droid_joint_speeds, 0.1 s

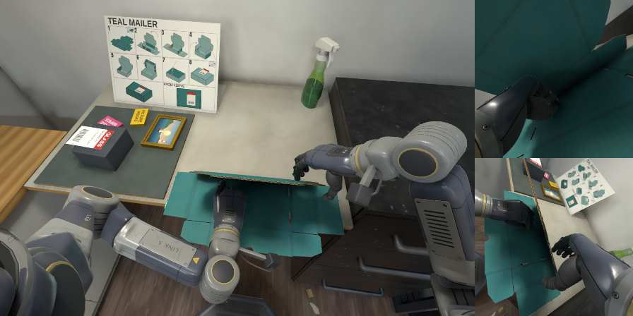R joints 50 45 -57 122 60 -98 -3, 395 -124 1031, -2 0 -100, 65 76 -1, 61, tips 15 9 124, 21 84 126, 4 85 125, -12 85 122, -28 86 109. L joints 33 45 -133 112 -41 -102 104, 399 47 914, 63 2 -78, -78 -2 -63, 0, tips 13 -47 121, 22 -51 126, 4 -51 127, -12 -47 122, -28 -88 109. Torso joints 621. Base. Head 8 52. Camera 105 10 1476, 61 9 -79, 14 -99 0

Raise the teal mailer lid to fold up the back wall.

[-0.27, 0.11, 0.29, 0.08, -0.34, -0.11, 1.24, 0.37, 0.000, 0.000, 0.000, -0.003, 0.006, -0.010, 0.000, 0.000, 0.000, 0.000, 0.000, 0.000, 0.000, 0.000, 0.000, 0.00, 0.00, 0.00, 0.00, 0.00, 0.00, 0.00, 1.00, 0.000, 0.000, 0.000, 0.000, 0.000, 0.000, 0.000, 0.000, 0.000, 0.000, 0.000, 0.000, 0.000, 0.000, 0.000, 0.000, 0.000, 0.000, 0.00, 0.00, 0.00]
